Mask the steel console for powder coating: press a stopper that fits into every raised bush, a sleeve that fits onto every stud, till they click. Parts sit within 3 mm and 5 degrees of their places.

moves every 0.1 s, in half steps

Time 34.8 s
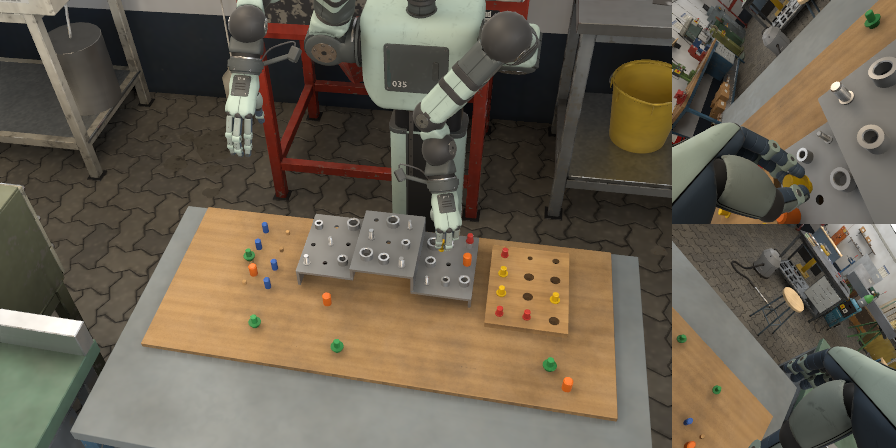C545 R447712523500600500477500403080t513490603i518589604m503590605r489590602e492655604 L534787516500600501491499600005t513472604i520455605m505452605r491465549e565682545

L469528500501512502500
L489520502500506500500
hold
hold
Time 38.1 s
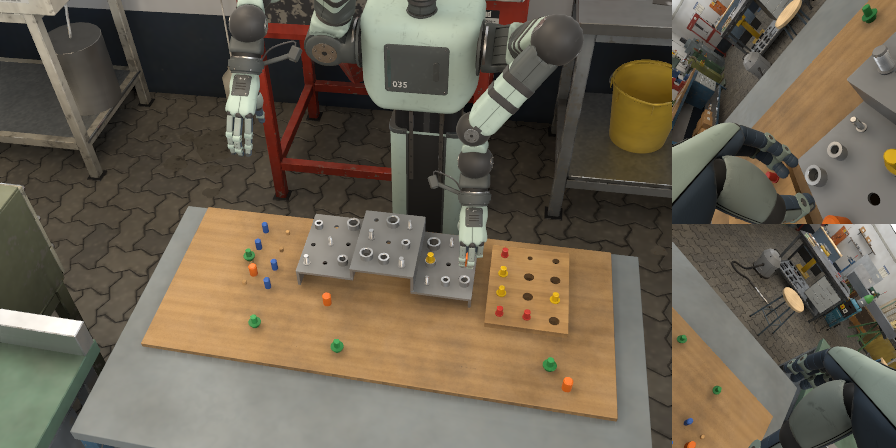C545 R447712523500600500477500403080t513490603i518589604m503590605r489590602e491655604 L550788505499600501511499599026t513480605i520441606m505441605r492466555e591683541

L585532459499518498500
L571534467499516498500
L547534477500512500500
L528532487
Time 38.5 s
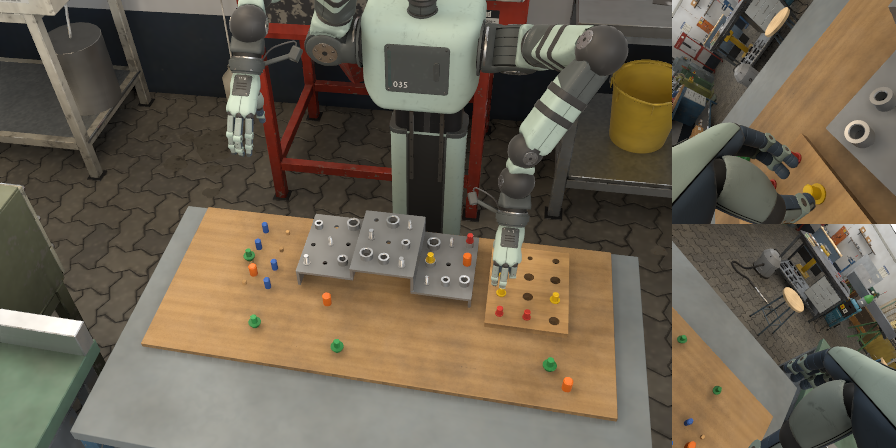C545 R447712523500600500477500403080t513490603i518589604m503590605r489590602e491655604 L565795498499600501522499598025t513480605i520442606m505442605r492466555e609690541

L510520496
hold
hold
hold
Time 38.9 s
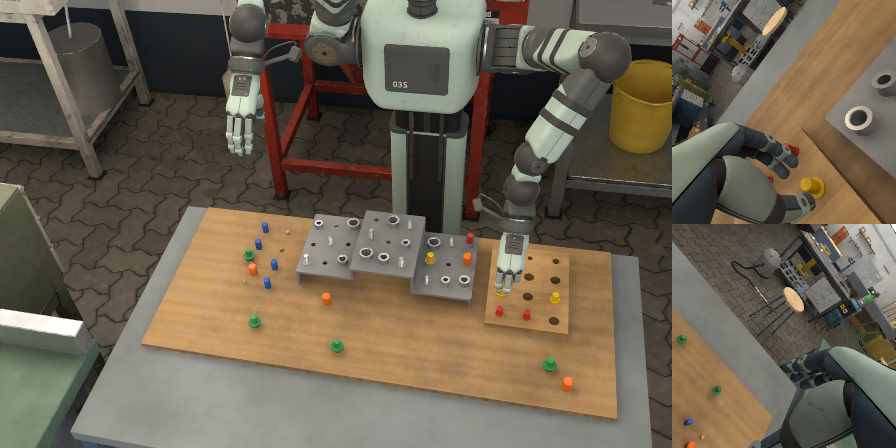C545 R447712523500600500477500403080t513490603i518589604m503590605r489590602e491655604 L567798497499600501522499597025t513480605i520442606m505442605r492466555e610692540

hold
hold
L500516500498502501500t500495500i500504500m500504500
L497530499t500494500i500506500m500505500
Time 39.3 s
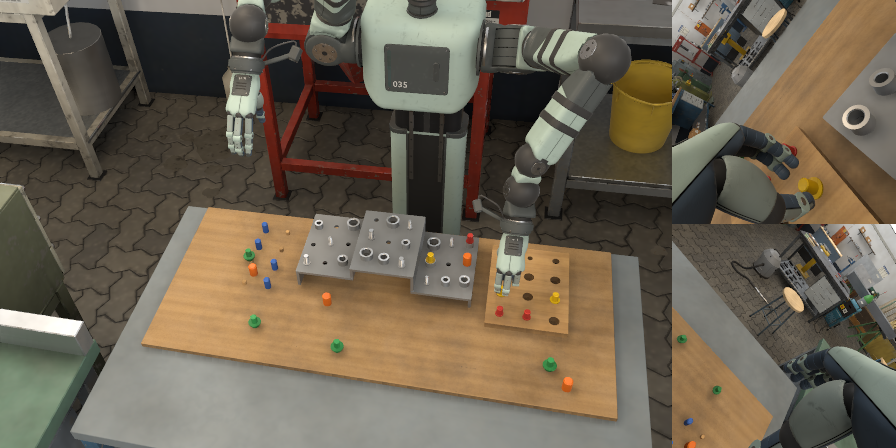C545 R447712523500600500477500403080t513490603i518589604m503590605r489590602e491655604 L567800497499600501523499597021t513478605i520444606m505444606r492466555e610693540

L500530500499500498500t500494500i500506500m500505500
L498518501t500494500i500506500m500505500
L499510503t500494500i500506500m500505500
Lt500494500i500506500m500506500
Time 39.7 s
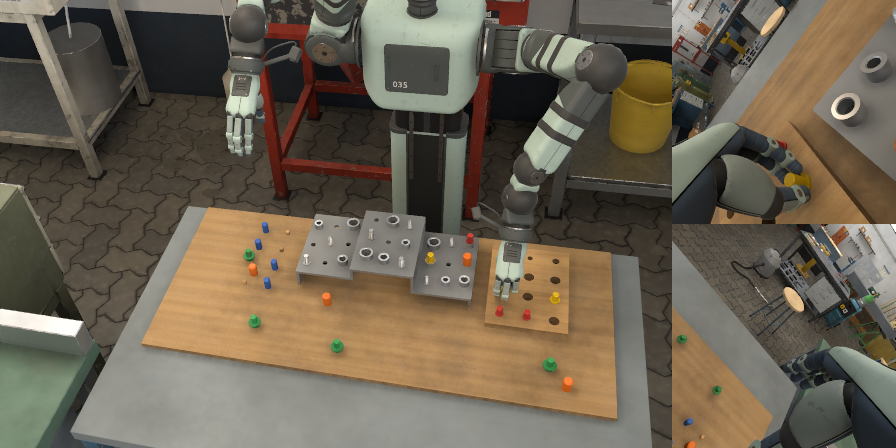C545 R447712523500600500477500403080t513490603i518589604m503590605r489590602e491655604 L566804497500600501523499597009t513472605i520451606m505450606r492466555e609696538

Lt500500499i500506500m500506500
Li500502499m500504499
Lt500492497i499503498m500502498
Lt501488497i499503498m500501498r500500498
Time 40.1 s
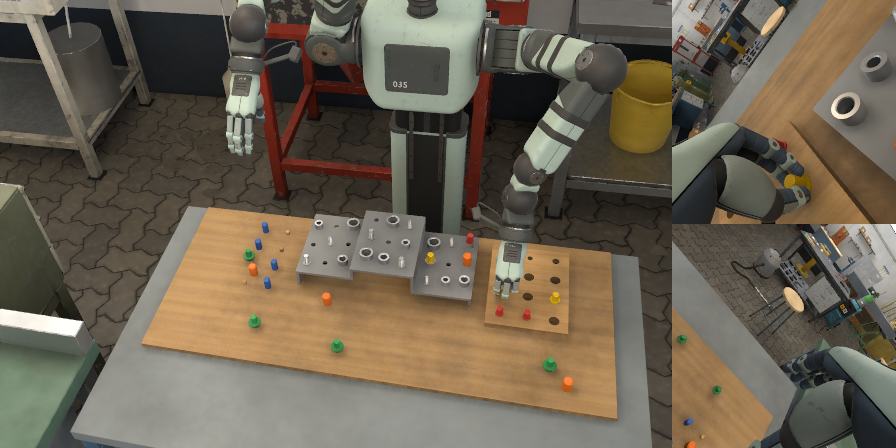C545 R447712523500600500477500403080t513490603i518589604m503590605r489590602e491655604 L566804497500600501523499597006t513472605i520453605m505453605r492466555e609697538

hold
Lm500503499r500500497
L498496501
L498480501t500492498r500500498e509492506
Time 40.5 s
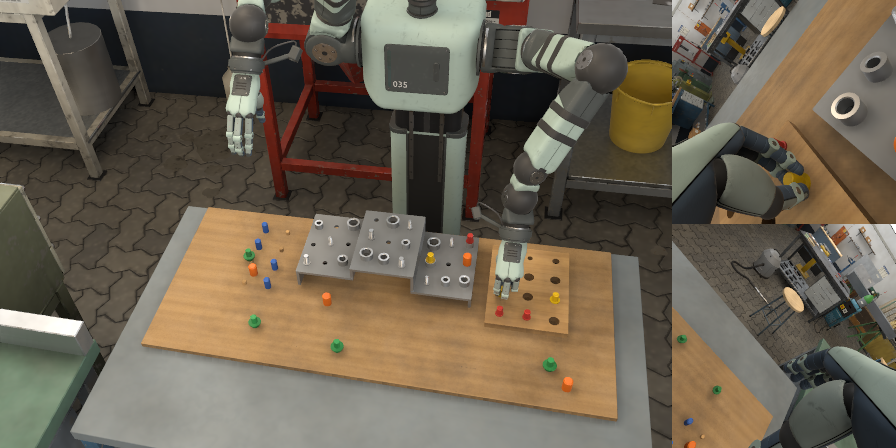C545 R447712523500600500477500403080t513490603i518589604m503590605r489590602e491655604 L566804497500600501523499597005t513470605i521452605m505451606r492466552e609697538

L495460503
L470444509m500504498r500500498
L441440518
L422450523
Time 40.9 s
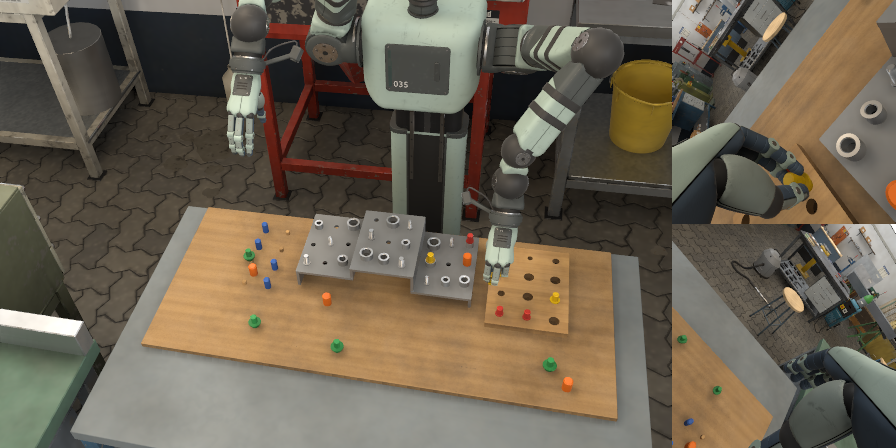C545 R447712523500600500477500403080t513490603i518589604m503590605r489590602e492655604 L559793499500600500523500597006t513470605i521453605m505451606r492466550e606690540

L422466523t501492498r500499499
L438488518
L460506511
L483510506
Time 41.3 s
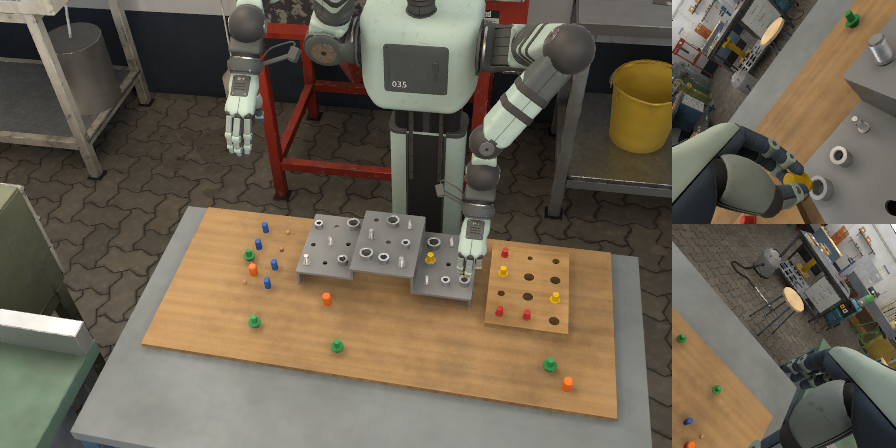C545 R447712523500600500477500403080t513490603i518589604m503590605r489590602e491655604 L547791502500600501523499597006t513470605i521453605m505451605r492465549e594686539

hold
L502500503
hold
hold
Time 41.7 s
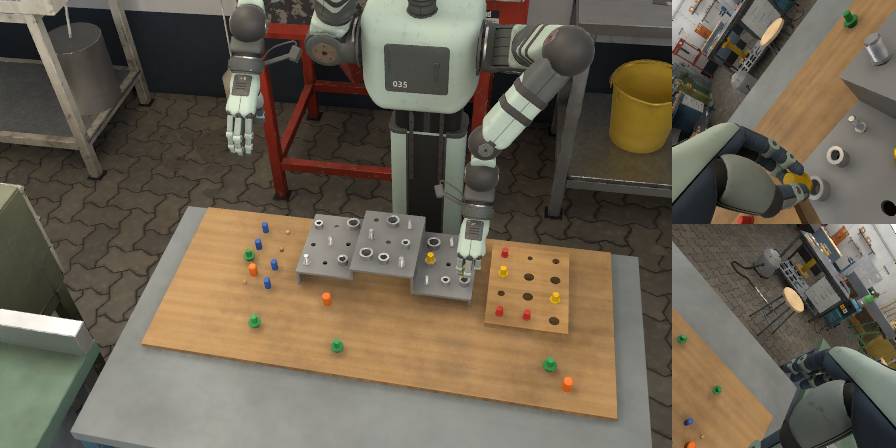C545 R447712523500600500477500403080t513490603i518589604m503590605r489590602e492655604 L547791502500600501523499597006t513470605i521453605m505451605r492465549e593687539

L501506502501500502500
L501512502
L501514502
L501514502
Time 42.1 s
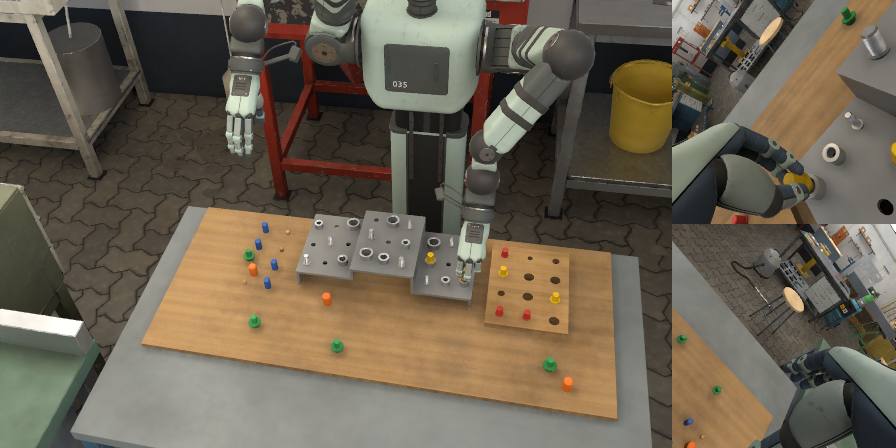C545 R447712523500600500477500403080t513490603i518589604m503590605r489590602e491655604 L547794502499600501523499597006t513470605i521453605m505451605r492465549e593688538

L501514502
L499514503
L499522503
L499530503
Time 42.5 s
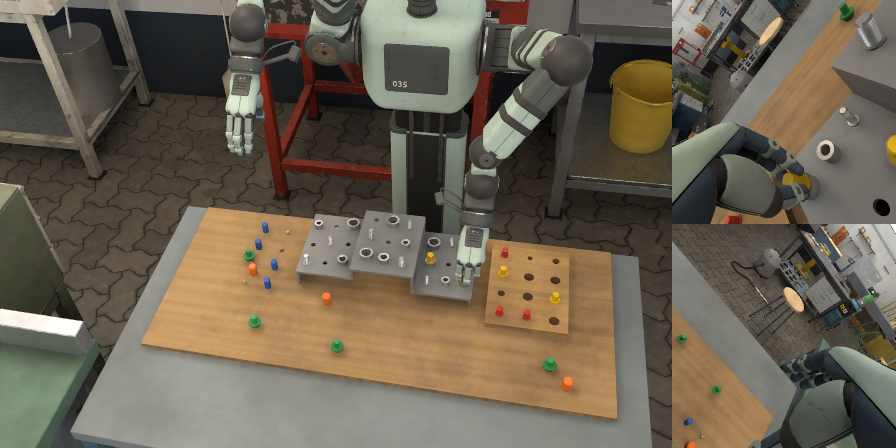C545 R447712523500600500477499403080t513490603i518589604m503590605r489590602e491655604 L547797502499600500523500597005t513471605i520453605m505452605r492465549e592691536

L502528503500500500500
L503526505
hold
hold
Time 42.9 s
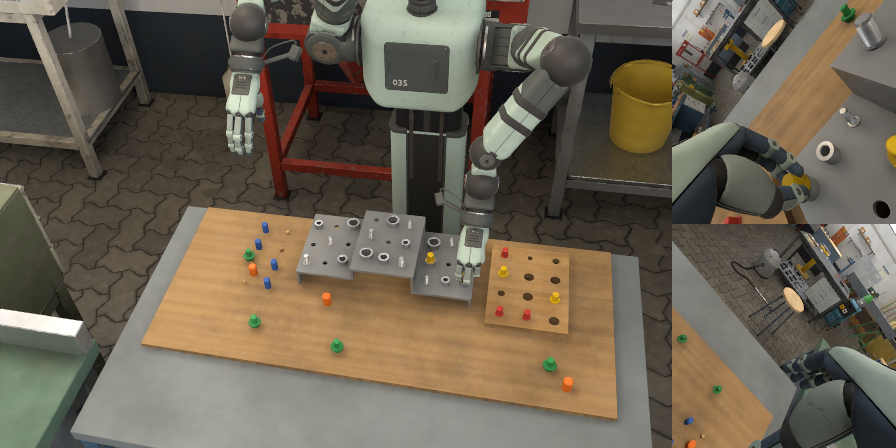C545 R447712524500600500477500403080t513490603i518589604m503590605r489590602e491655603 L547797501498600499523502597005t512472605i520454605m505453604r492465549e592691536

L503514505t501493498m500502500
L504504507t500497499i500501500m500501500
L503502505t500501500i500500499m500500499
L503500505i500499500m500499500
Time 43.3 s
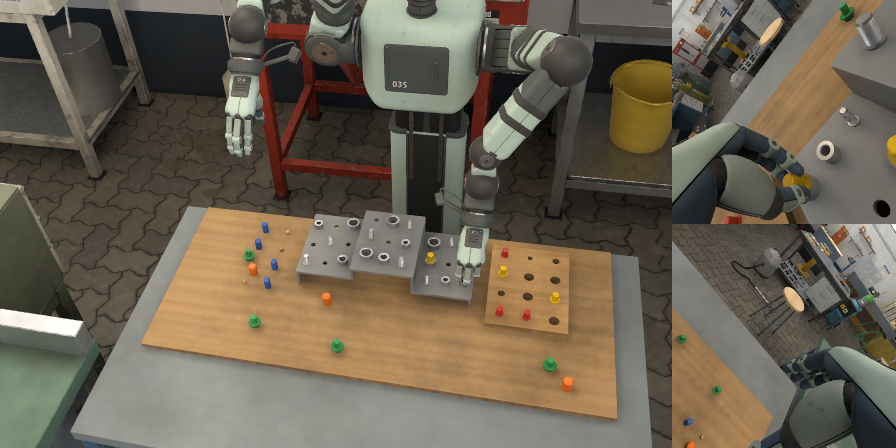C545 R447712523500600500477500403080t513490603i518589604m503590605r489590602e491655604 L547797501499600500523500597007t513473605i520454604m505452604r492465549e592691536

Lt500501500
L501494506t500501500i500498500m500498500
L500478504t500503500i500497500m500497500
L506462499t500506500i500493500m500493500r500500502
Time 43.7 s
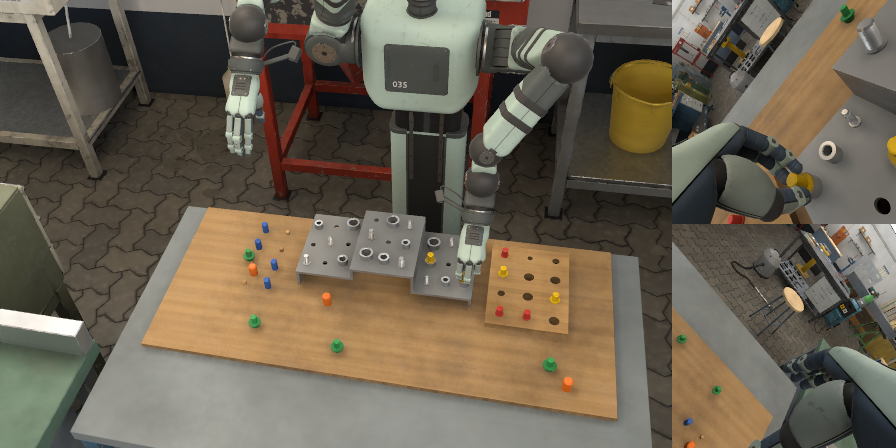C545 R447712523500600500477500403080t513490603i518589604m503590605r489590602e491655604 L547794502499600501523500597012t512474605i521450605m505449605r492465549e592689537

L537468477t500507500i500490500m500490500r500501504e547488515
L573486452t500505499i499493500m500493500r500501504e576508512
L594504436t500502499m500497500r500501504e582522510
L595512433e572528509
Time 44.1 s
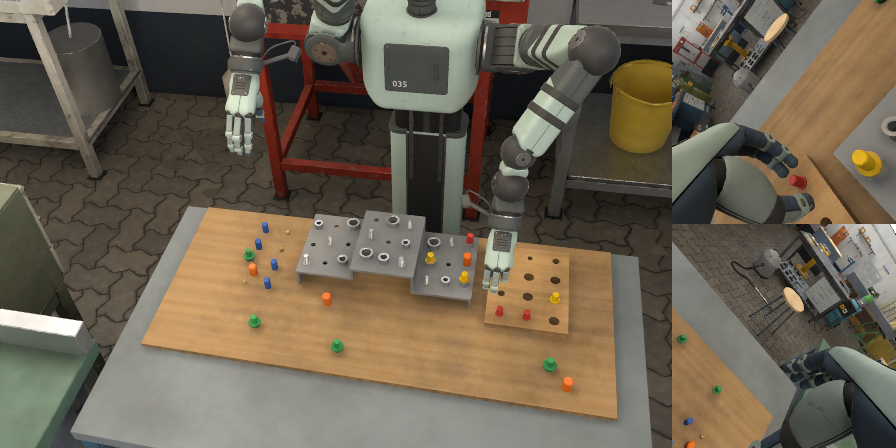C545 R447712523500600500477500403080t513490603i518589604m503590605r489590602e491655604 L562792491499600501523500597025t512480604i520442605m505441605r492466554e605689540

L587514439e555530505
L575516446e540528503
L553520464e521528496
L530524481e509526492
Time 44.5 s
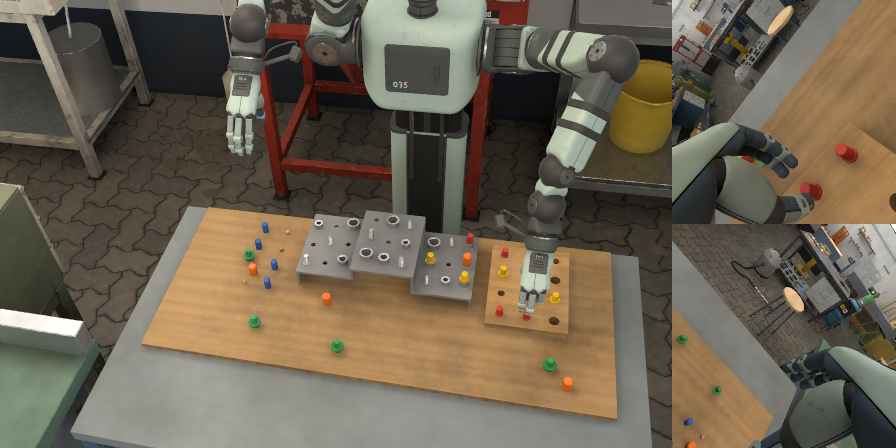C545 R447712523500600500477500403080t513490603i518589604m503590605r489590602e491655604 L576796481499600501523499597025t512480604i520442605m505441605r492467555e615695541

L512516493e502518492
Le496510493
hold
hold
L499498503
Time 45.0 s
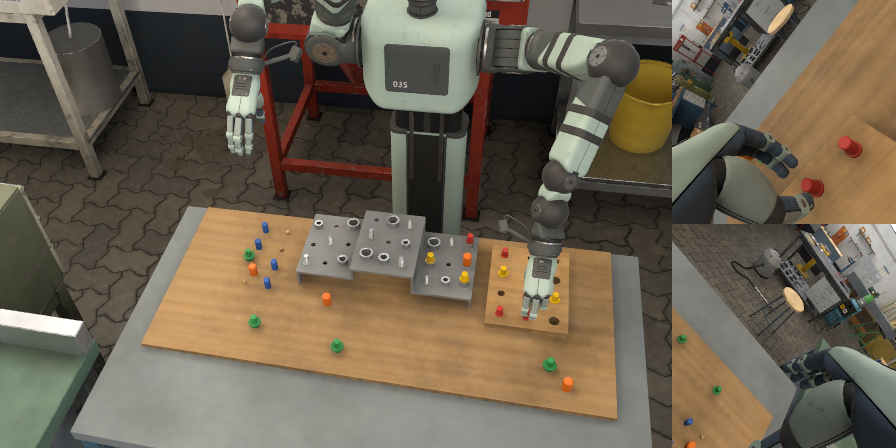C545 R447712523500600500477500403080t513490603i518589604m503590605r489590602e491655604 L577798480499600501523500597025t512480604i520442605m505441605r492467555e615696540

L499502503t500499500i500501500m500501500
L498516501501500497500t500496500i500504500m500504500
L496528500
L496528500t500496500i500504500m500504500
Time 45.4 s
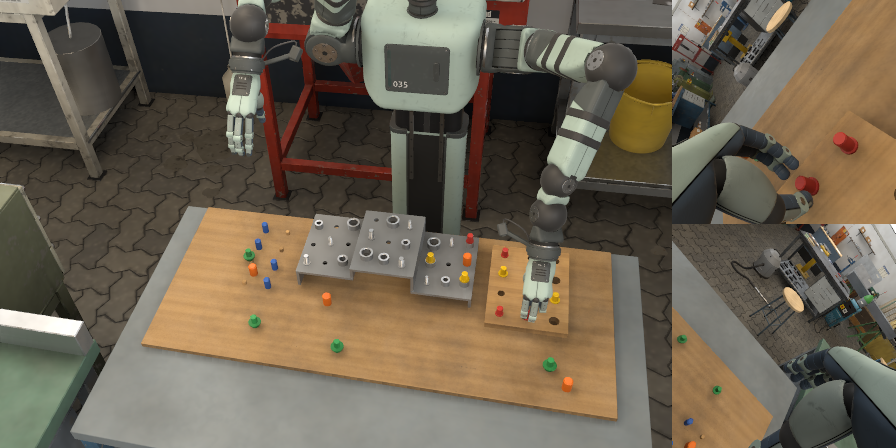C545 R447712523500600500477500403080t513490603i518589604m503590605r489590602e491655604 L577801480500600501523499597020t513477604i520445605m505444605r492467555e613698539

L498518501t500497500i500504500m500504500
L499508503t500497500i500504500m500504500
Lt500497500i500504500m500504500
Lt500497500i500504500m500504500
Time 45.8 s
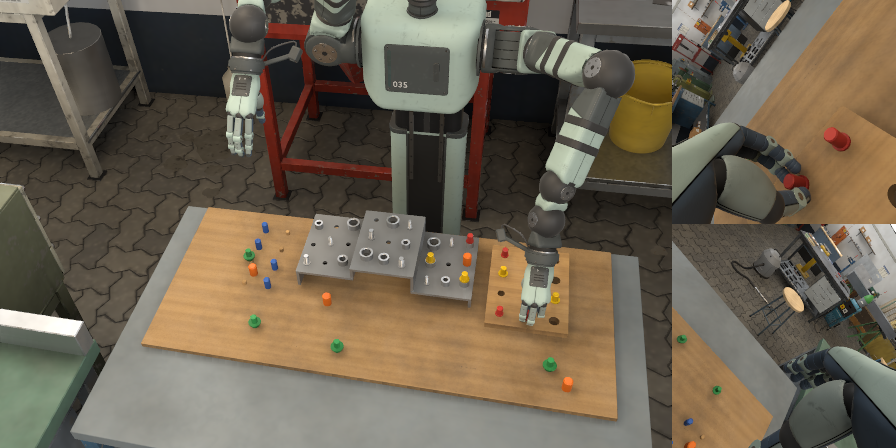C545 R447712523500600500477500403080t513490603i518589604m503590605r489590602e491655604 L577804480500600501523499597012t513473604i520449605m505449605r492467555e613700538

Lt500497500i500504500m500504500
Lt500496500i500504500m500505500
Lt500501500i500505500m501500500
Lt500496499i500501499m500501499
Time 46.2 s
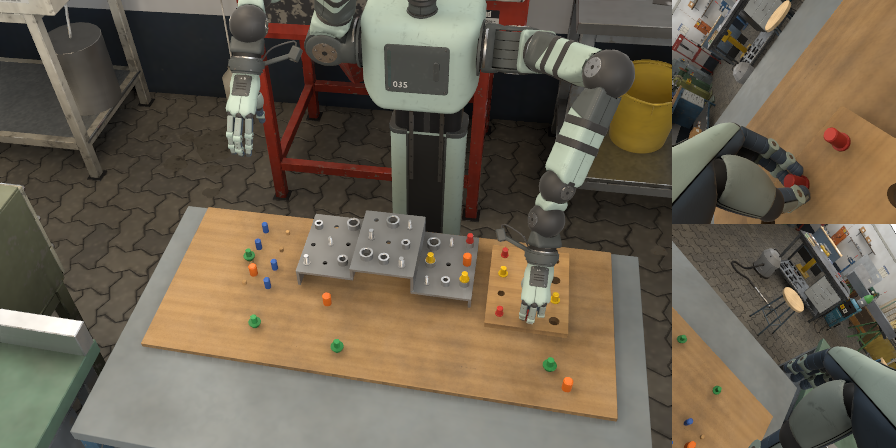C545 R447712523500600500477500403080t513490603i518589604m503590605r489590602e491655604 L577804480500600501523499597008t513473605i520453606m505452606r492467555e613700538

Lt501493498i499501499m500502499r500500498
L499496503t501494498i500499499m500502499
L499480503i500502499m500503499r500500497
L498460504t500496499
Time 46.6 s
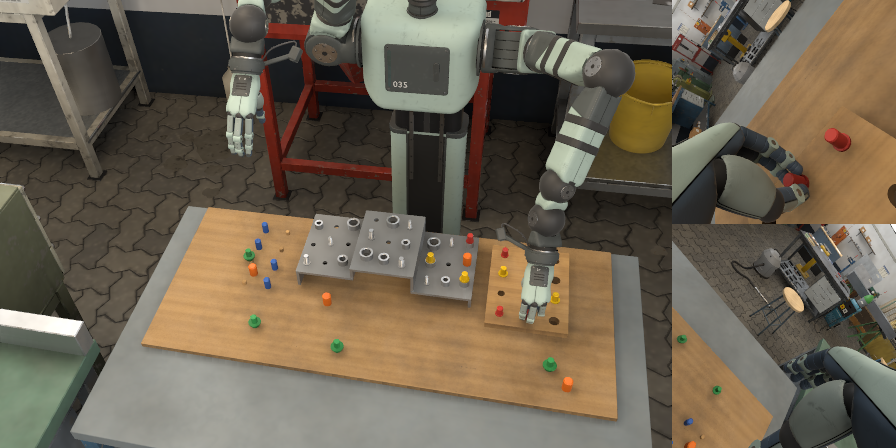C545 R447712523500600500477500403080t513490603i518589604m503590605r489590602e491655604 L577803480500600501523499597007t513471604i520452605m506451605r492466553e613699538

L488440510r500499498
L470430519
L443440533e479460511
L423458543
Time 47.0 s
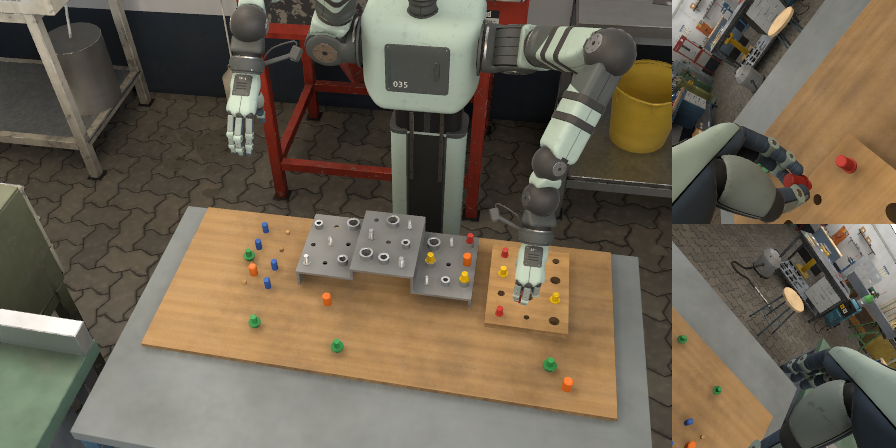C545 R447712523500600500477500403080t513490603i518589604m503590605r489590602e491655604 L571791484500600501523499597007t513472604i520453605m506452605r492466551e612690542

L412470548t500494499r500500499
L409474550
L409478550
L411486551
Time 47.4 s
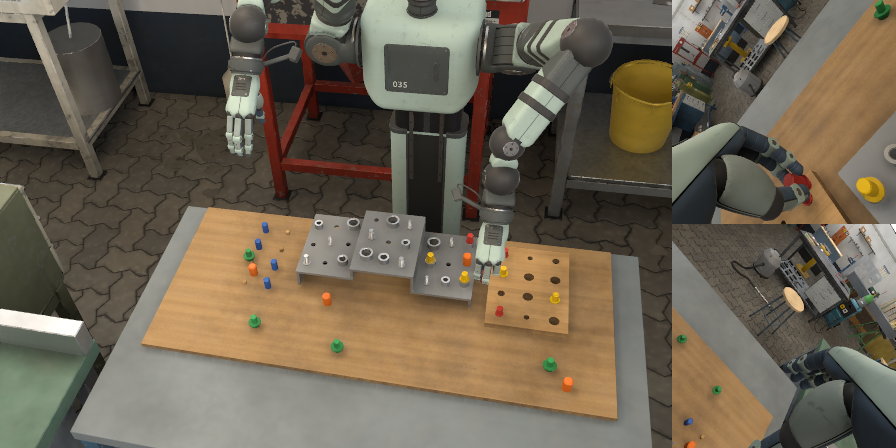C545 R447712523500600500477500403080t513490603i518589604m503590605r489590602e491655604 L552785494500600501523499597007t513471605i520453605m506452605r492466550e599684541

L420506546
L433526540m499504498r500499499
L455534526
L476532515t501494498i499503499
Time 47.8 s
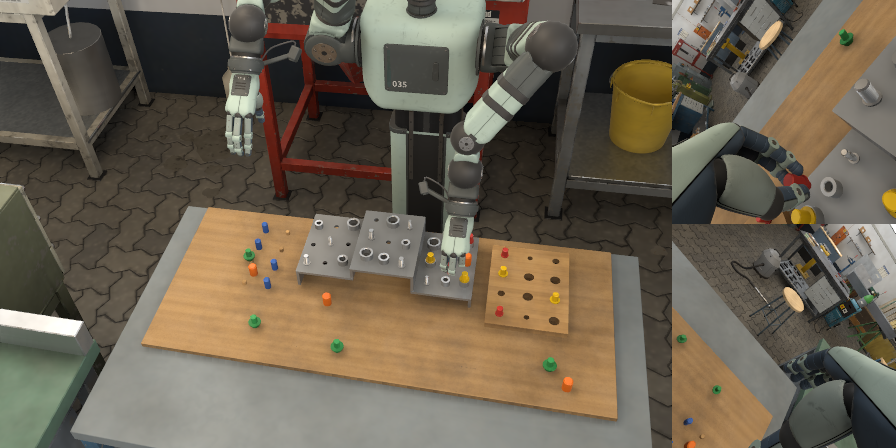C545 R447712523500600500477500403080t513490603i518589604m503590605r489590602e492655604 L538789501500600501523499597006t513471605i520453605m505452605r492465550e584685539

L490520506
hold
Lt500494498
hold
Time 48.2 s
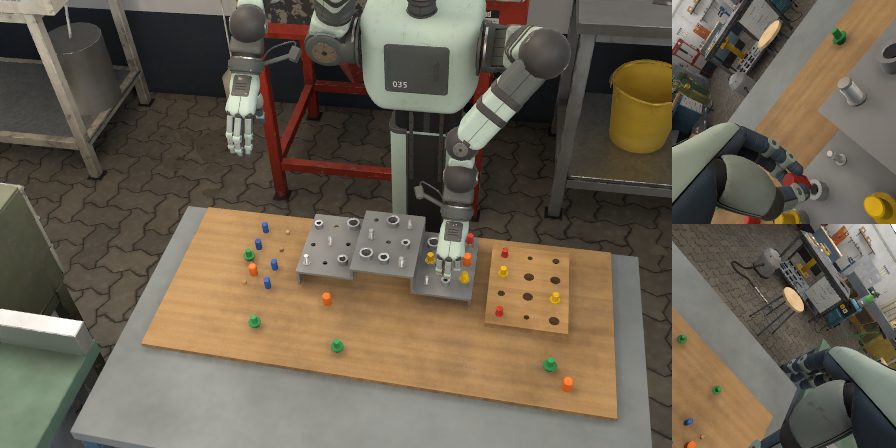C545 R447712523500600500477500403080t513490603i518589604m503590605r489590602e492655604 L537792502500600501523499597006t514471604i520453605m505452605r492465549e582687538

Lt500495499i499502500m500503499
L503504501503500501500
L504510502
L504516502503498501500
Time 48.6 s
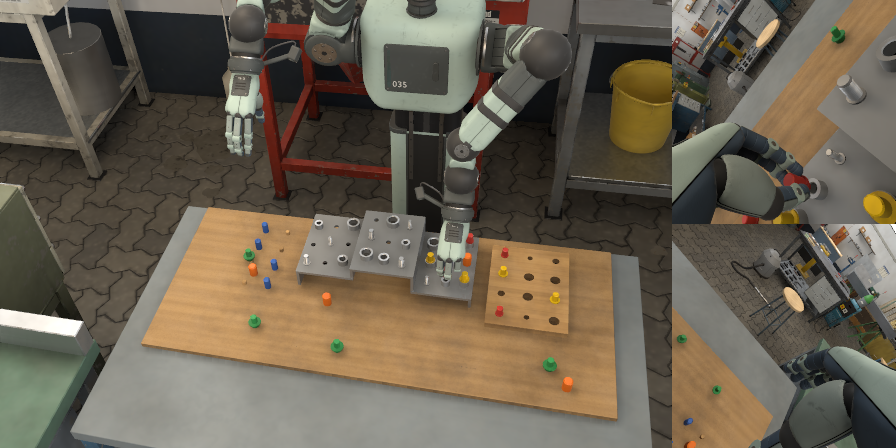C545 R447712523500600500477500403080t513490603i518589604m503590605r489590602e491655604 L537793502500600502523498597006t513471605i520452606m505452605r492465549e583688538

L502516503
L499512503
L499508503
Lt499496498r500500501
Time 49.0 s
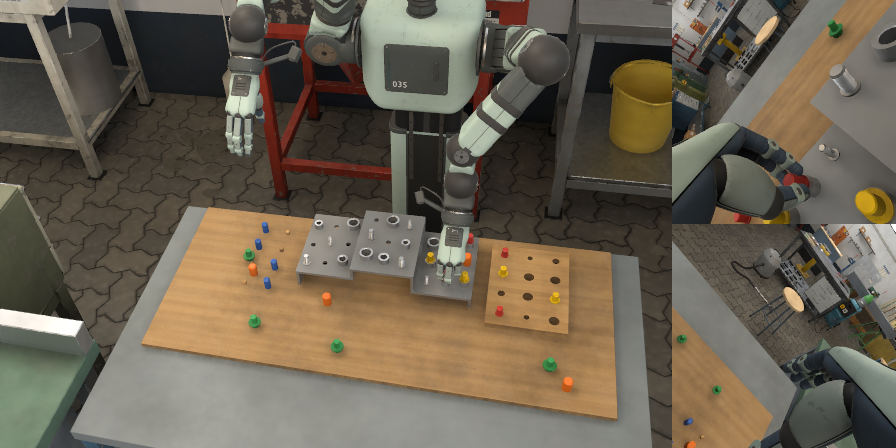C545 R447712523500600500477500403080t513490603i518589604m503590605r489590602e491655604 L537796502500600503522497597006t513471605i520452606m505452605r492465549e582690537

L501500502
hold
Lm501502499
Lt499496499i500502499m500502499
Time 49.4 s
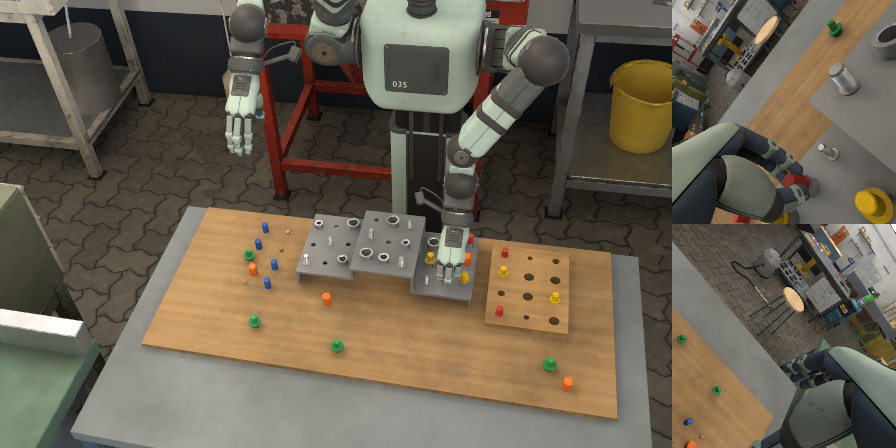C545 R447712523500600500477500403080t513490603i518589604m503590605r489590602e491655604 L537796502500600503522497597007t513472604i520453606m505452605r492465550e582690536

L501500502t500499500i500501500m500501500
Lt500501500i500499500m499500500
Lm500499500
Lt500501500i500499500
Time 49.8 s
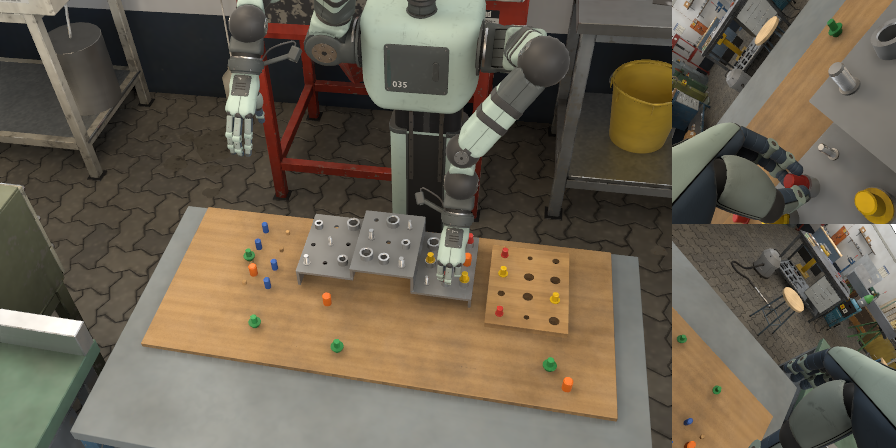C545 R447712523500600500477500403080t513490603i518589604m503590605r489590602e492655604 L537796502500600503522497597009t513473604i520452606m505451605r492465550e582690536

Lt500501500i500498500m500498500
L499496503t500503500i500496500m500496500
L499484503t500507500i500491500m500492500r500501501
L501472502r500501503e513488506
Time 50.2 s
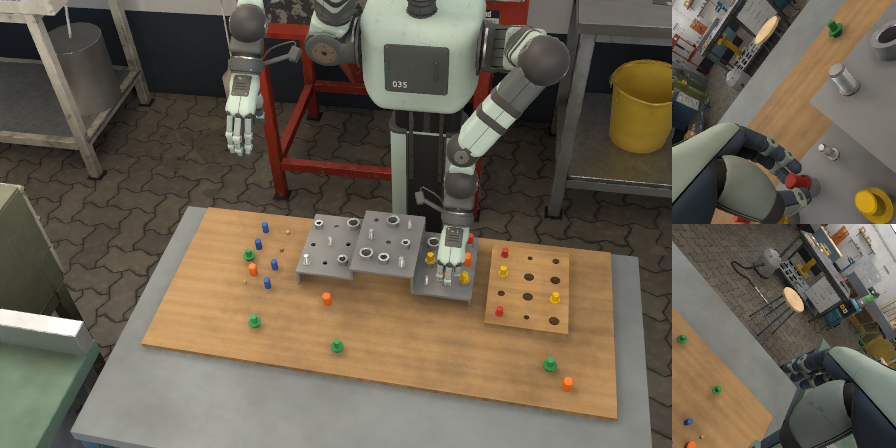C545 R447712523500600500477500403080t513490603i518589604m503590605r489590602e492655604 L537795502500600503522497597016t513476604i520448606m505447605r492465550e582689537

L501472497497500499500t500504500m500495500r500501504
L499480491496500500500
L494490480r500500502
L496496474
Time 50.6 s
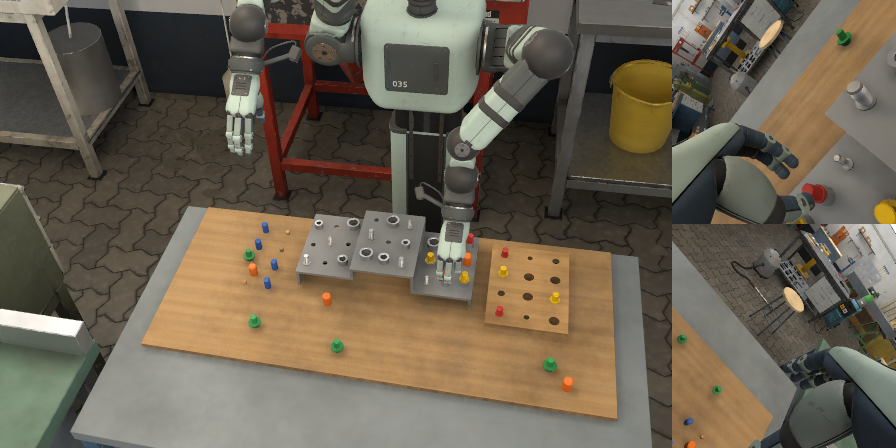C545 R447712523500600500477500403080t513490603i518589604m503590605r489590602e492655604 L537791500499600501522499597025t513480604i520442606m505442605r492466554e583687538

L497504483r500500501
L500510496
L501520502
L501526502
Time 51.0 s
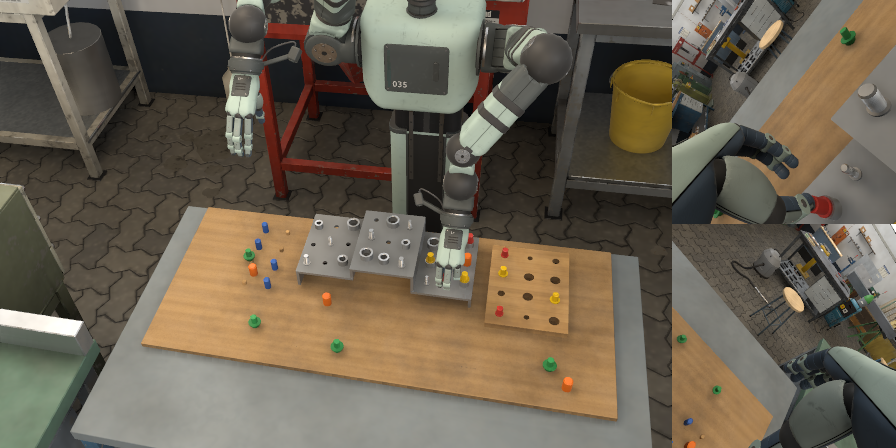C545 R447712523500600500477500403080t513490603i518589604m503590605r489590602e492655604 L536792497499600501522500597025t513480604i520442606m505442605r492466555e583689537

L502526503
hold
hold
Lt501500501
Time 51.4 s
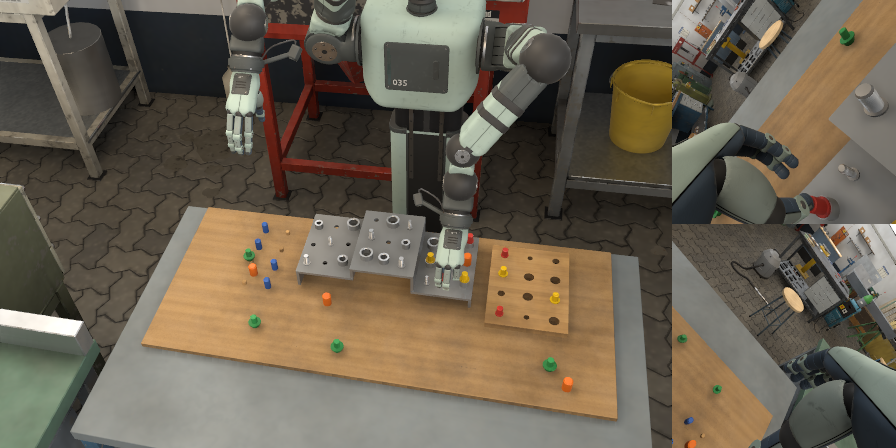C545 R447712524500600499477499403080t513490603i518589604m503590605r489590602e491655603 L536793497499600501522499597025t512480604i520442606m505442605r492466555e583690536

L504520502
L505498504
L510476501t501498502
L532464487
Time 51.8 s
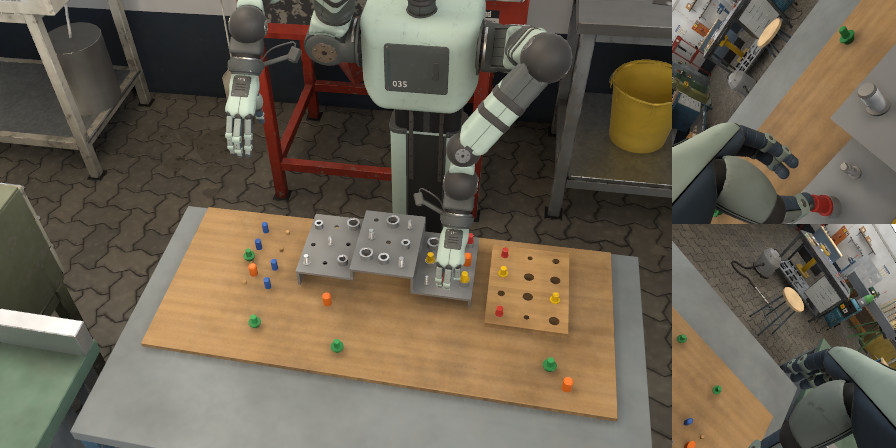C545 R447712523500600500477500403080t513490603i518589604m503590605r489590602e491655604 L537791497499600502522498597025t513479605i520442606m505442605r492466555e583688537

L561468476t500499500
L583492467t500500499
L592516459
L588534456
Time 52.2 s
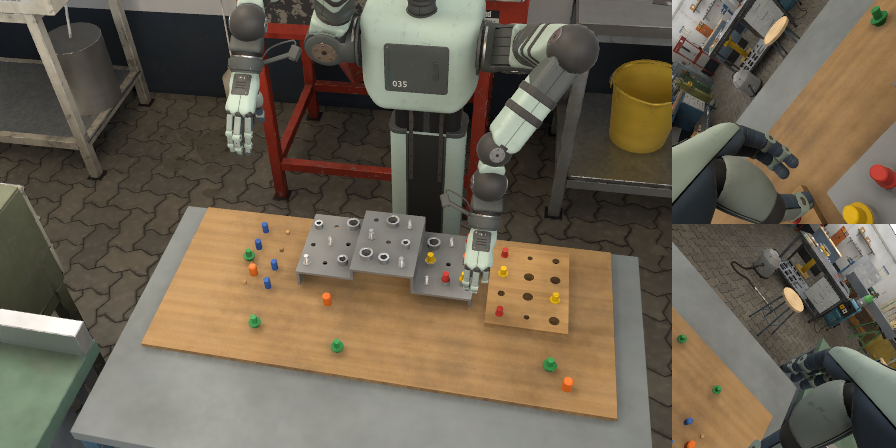C545 R447712524500600499477499403080t513490603i518589604m503590605r489590602e492655604 L551789490499600501522499597024t513479605i520442606m505442605r492466555e597687539

L575540462
L549538476e534538490
L526532489
L510518496
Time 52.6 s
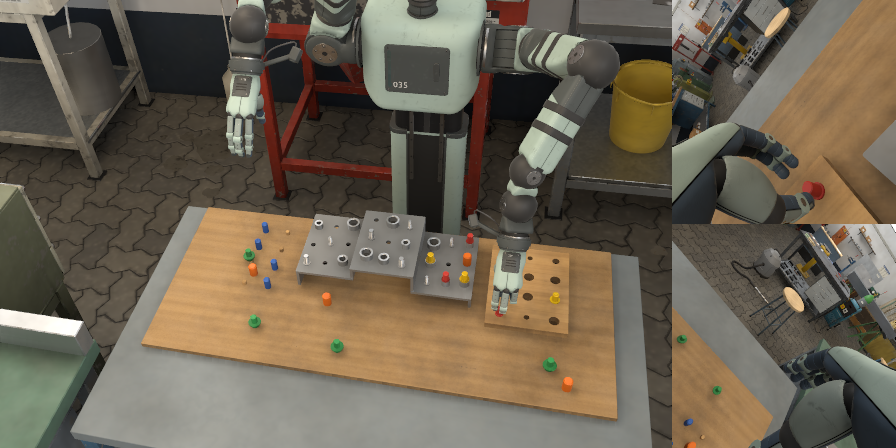C545 R447712523500600500477500403080t513490603i518589604m503590605r489590602e491655604 L563797484499600501522499597024t513479604i520442606m505442605r492466555e605694537

hold
hold
hold
hold
hold
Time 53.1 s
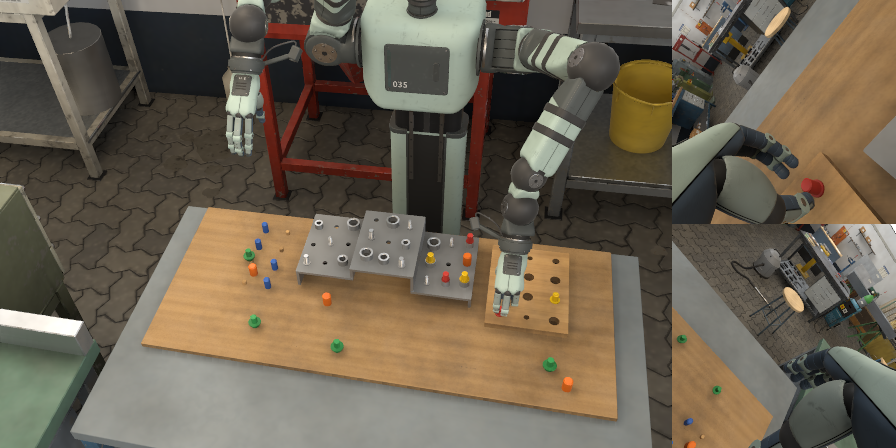C545 R447712523500600500477500403080t513490603i518589604m503590605r489590602e491655604 L563798483499600501522499597024t513479604i520442606m505442605r492466555e605695537

hold
L498498504
hold
hold
hold
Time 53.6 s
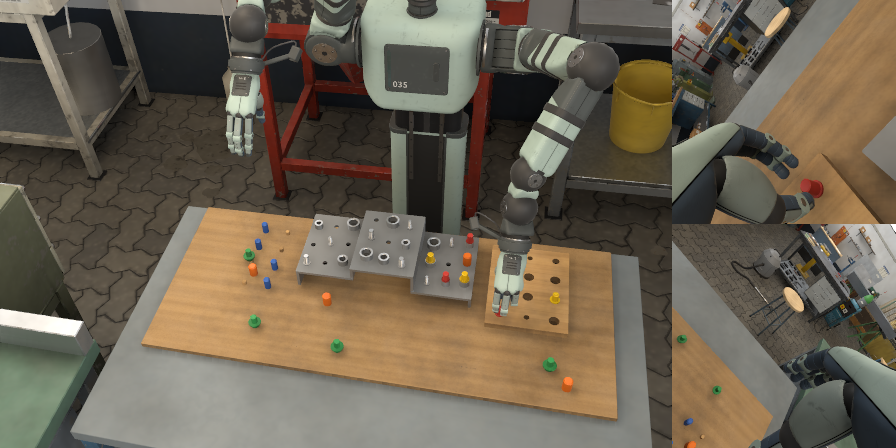C545 R447712523500600500477500403080t513490603i518589604m503590605r489590602e491655604 L563798484499600501522499597024t513479604i520442606m505442605r492466555e605695537

L500516500500502500500t500496500i500505500m500504500
L500532500t500495500i500506500m500505500
L500532500t500495500i500506500m500505500
L498520501t500496500i500507500m500505500
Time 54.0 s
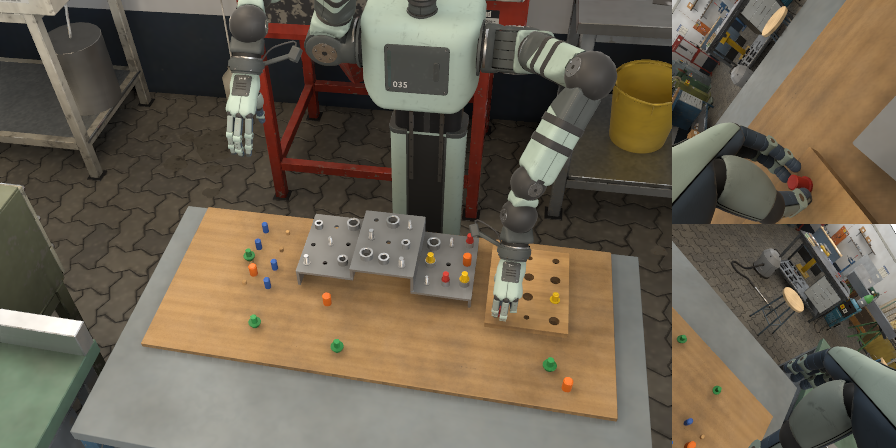C545 R447712523500600500477500403080t513490603i518589604m503590605r489590602e491655604 L563803483499600501523499597014t513475605i520448606m505447605r492466555e604698535

L499508503t500496500i500506500m500505500
L499502503t500496500i500507500m500505500
Lt500495500i500507500m500505500
Lt500501500i500502499m500506500
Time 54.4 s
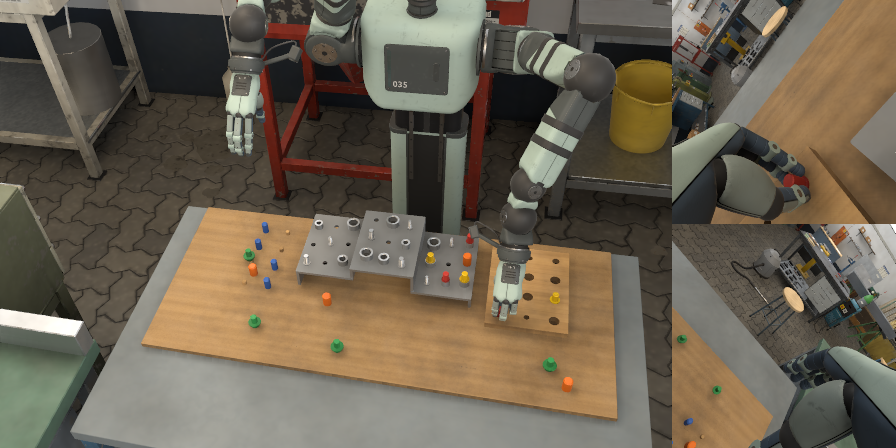C545 R447712523500600500477500403080t513490603i518589604m503590605r489590602e492655604 L563804483499600501523499597007t513472605i521454606m505452606r492466555e603699535

Lt500496499i499504499m500502499
Lt501491497i499504498m500503498r500500498
Lt501491498i499503499m500501498
Lt500493498r500500498
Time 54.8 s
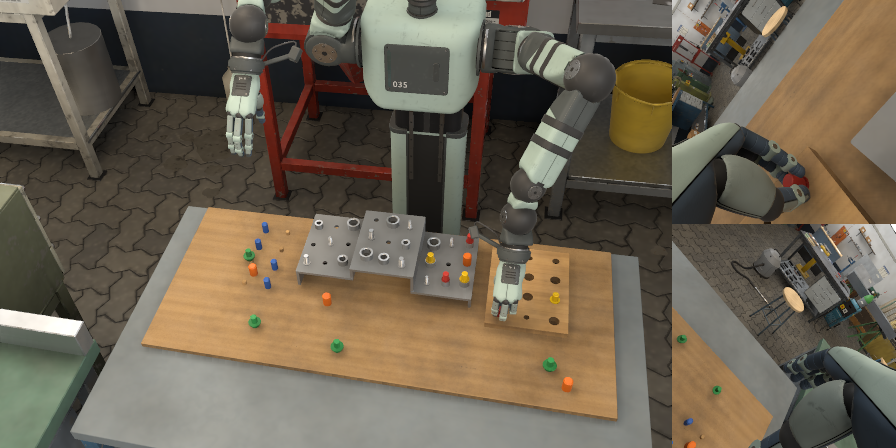C545 R447712523500600500477500403080t513490603i518589604m503590605r489590602e491655604 L563804483499600501523499597006t513472605i520455606m505451606r492466554e603699535

L499496503m500503498r500500498
L499480503r500500498
L499460506t501495499r500500498
L482442516r500499498
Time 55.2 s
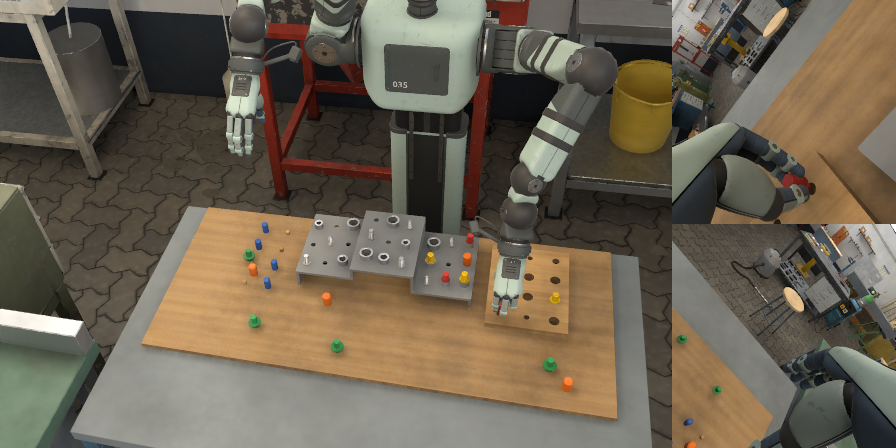C545 R447712523500600500477500403080t513490603i518589604m503590605r489590602e491655604 L563799484499600501523499597006t512472605i520454606m505452605r492466551e604697536

L465432531
L443434545t501494498
L432442554
L426452558
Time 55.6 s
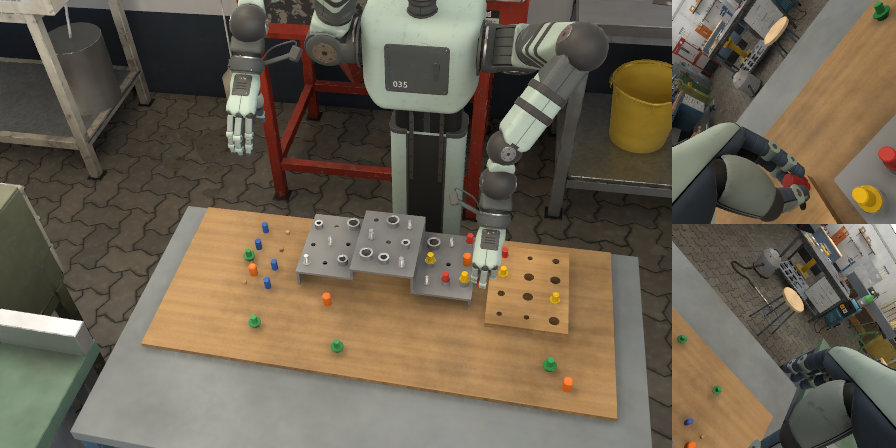C545 R447712523500600500477500403080t513490603i518589604m503590605r489590602e492655604 L553788491499600501523499597006t512472605i520454606m505452605r492465550e599686540

L422458561t501494498i499504499r500500499
L421468562e431472510
L418476565t501493498e425478512
L420480564i499504498e420482515
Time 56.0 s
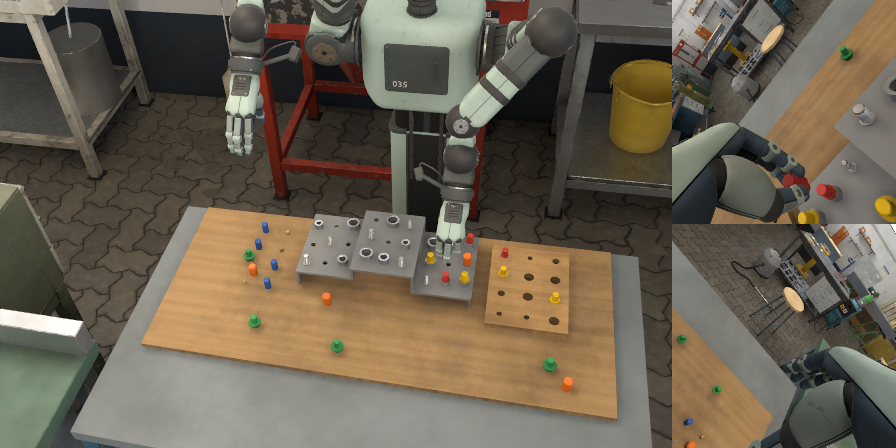C545 R447712523500600500477500403080t513490603i518589604m503590605r489590602e492655604 L535780506499600501523499597006t513472604i520455606m505452605r492465549e585679543

L420480564e418484520
L425482561t502493498e424488522
L432488554e431494522
L452502540e446504512
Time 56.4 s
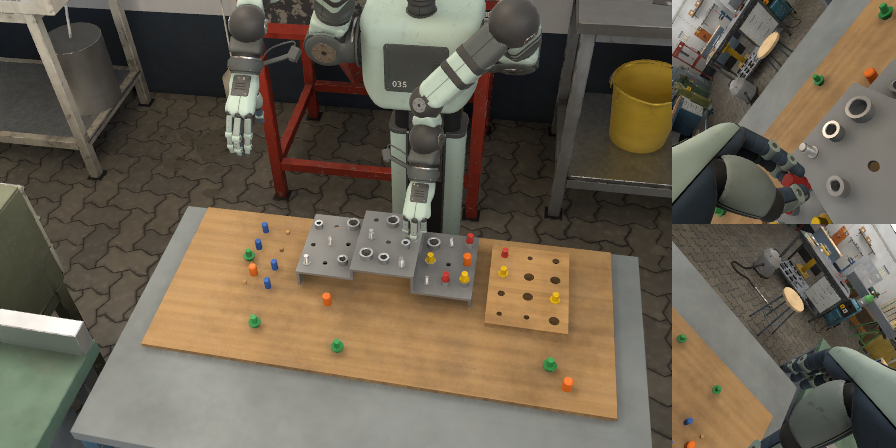C545 R447712523500600500477500403080t513490603i518589604m503590605r489590602e492655604 L519777517499600501523499597006t513471604i520454606m505452605r492465549e569676548

L471514525
L489512512
L498504504500500500500
hold
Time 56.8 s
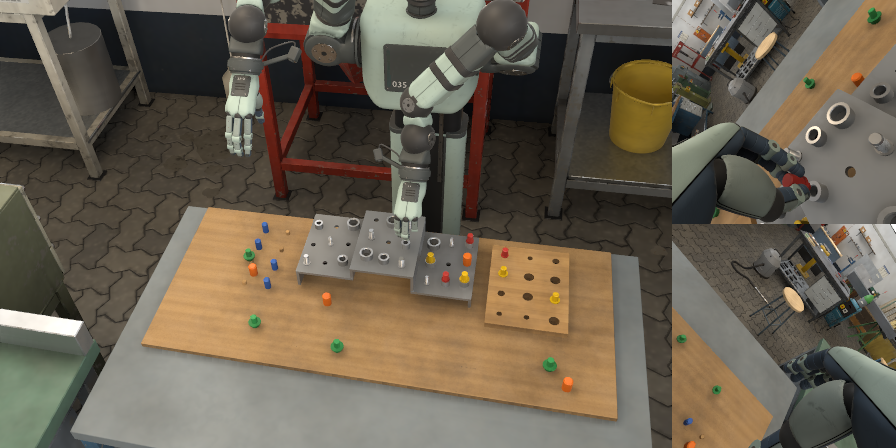C545 R447712523500600500477500403080t513490603i518589604m503590605r489590602e491655604 L517779519500600501523499597006t513471604i520454606m505452605r492465549e564677549

hold
hold
hold
L503498501
L504498500
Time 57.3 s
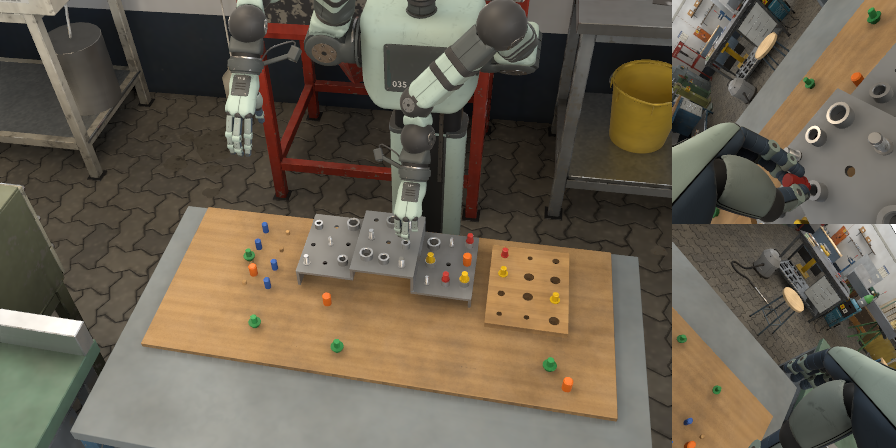C545 R447712523500600500477500403080t513490603i518589604m503590605r489590602e491655604 L517779519500600501523499597006t513471604i520454606m505452605r492465549e564677549

hold
hold
hold
L502506503498500501500
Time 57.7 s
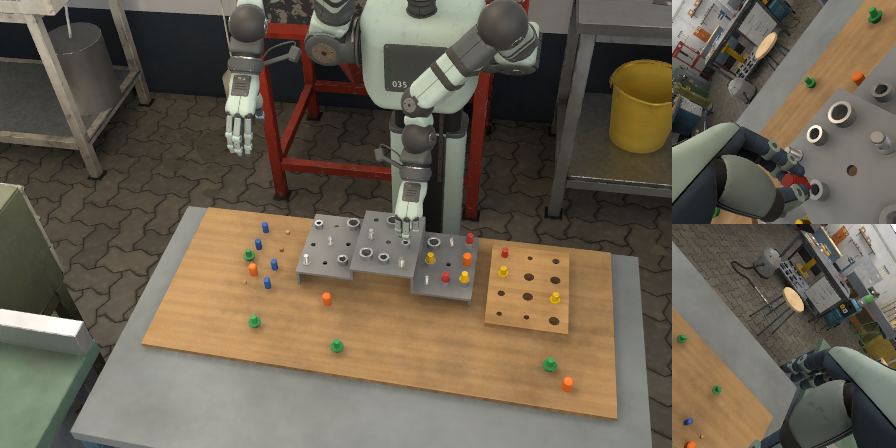C545 R447712523500600500477500403080t513490603i518589604m503590605r489590602e491655604 L517779519499600501523499597006t513471604i520454606m505452605r492465549e564677549

L503514505497500502500
L502518503
L501518502
L501514502
